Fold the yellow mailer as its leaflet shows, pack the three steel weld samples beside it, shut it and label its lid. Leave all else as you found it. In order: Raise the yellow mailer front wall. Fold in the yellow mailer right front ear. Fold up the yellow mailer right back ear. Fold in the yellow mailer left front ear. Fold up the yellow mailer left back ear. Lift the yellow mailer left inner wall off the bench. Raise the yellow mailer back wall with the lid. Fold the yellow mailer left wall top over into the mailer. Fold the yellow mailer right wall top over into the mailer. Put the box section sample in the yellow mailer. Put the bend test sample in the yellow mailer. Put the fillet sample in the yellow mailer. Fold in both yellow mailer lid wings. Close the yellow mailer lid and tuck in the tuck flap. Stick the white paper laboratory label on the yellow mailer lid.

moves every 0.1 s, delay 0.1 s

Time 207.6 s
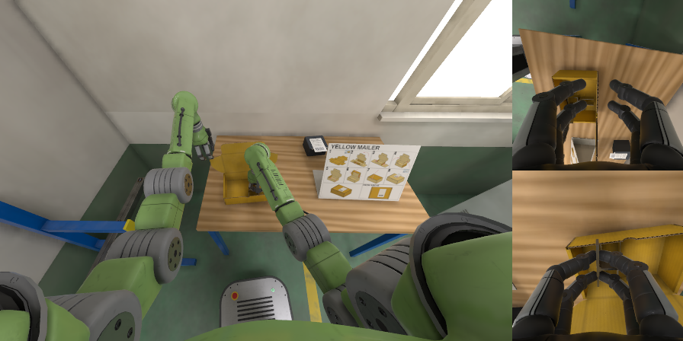C553 R498677356503600510400503500000t518494646i518507646m482507646r482494646e529616280 L444647382511599501490500599034t519525647i518475647m482475647r482525647e443596304 E493553

R450499516504494502500
R450499516504495502500
R454503515504495502500
R471521510
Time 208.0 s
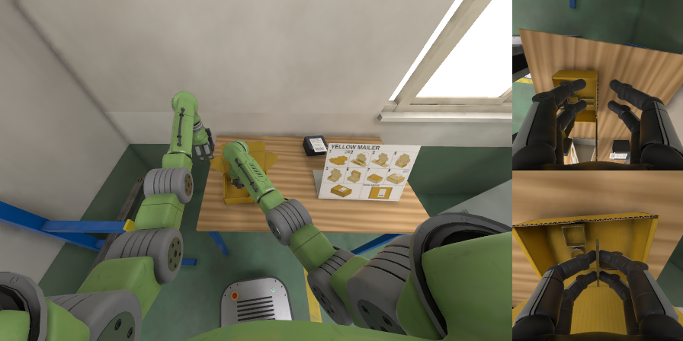C553 R479678362500599514400501493000t518494646i518507646m482507646r482494646e521613286 L444647381511599501490500599034t519525647i518475647m482475647r482525647e443596304 E493553

R490540503502498501500
R502545499
R504539499
R503530499
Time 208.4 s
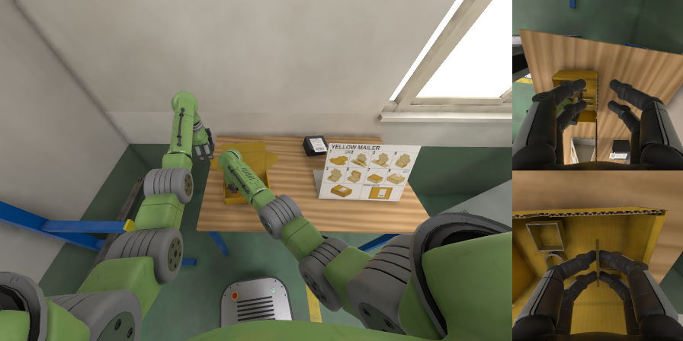C553 R474695364499599515400501490000t518494646i518507646m482507646r482494646e516615291 L444647381511599501490500599034t519525647i518475647m482475647r482525647e443596304 E493553

R502523499t500518490i500471482m500471482r500528483
R502513499t500506497i500489495m500489495r500510495
Rt500499500i500501500m500501500r500499500
Rt500499500m500501500r500499500
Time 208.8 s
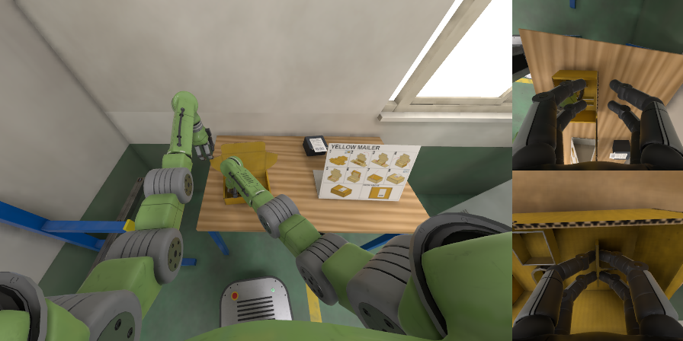C553 R474701364499599516400501490000t518492646i518508646m482508646r482492646e515617292 L444647381511599501490500599034t519525647i518475647m482475647r482525647e443596304 E493553

Rt500499500i500502500m500502500r500499500
Rt500498500i500502500m500502500r500499500
Rt500496500i500504500m500504500r500495500
Rt500495500i500504500m500505500
Rm500504500
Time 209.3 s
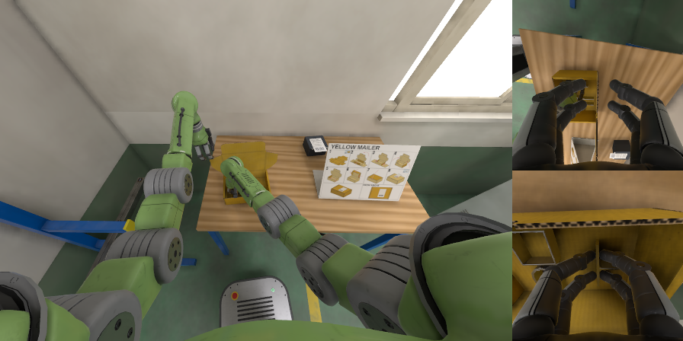C553 R474701364499599516400500490007t518489646i518512646m482512646r482489646e515617292 L444647381511599501490500599034t519525647i518475647m482475647r482525647e443596304 E493553

Ri500502500r500498500
R501497499
R501485499r500499500
R501470499
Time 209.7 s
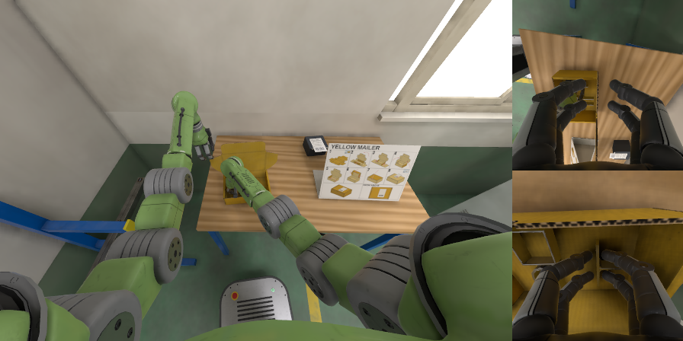C553 R474700364499599516400500490013t518486646i518514646m482515646r482486646e516617291 L444647381511599501490500599034t519525647i518475647m482475647r482525647e443596304 E493553

R501456498
R501449498500499500500t500496500i500504500m500503500r500497500
R504453499499492500500t500491500i500509500m500509500r500491500
R510462501499485499500t500490500i500510500m500510500r500490500
